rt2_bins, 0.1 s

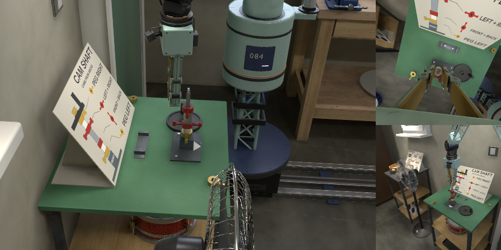R 767 -337 222, 2 -1 -100, -99 -16 -2, 24. Camera 1955 -280 979, -81 -1 -59, -3 100 3

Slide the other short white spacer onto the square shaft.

0 124 134 144 128 128 127 255
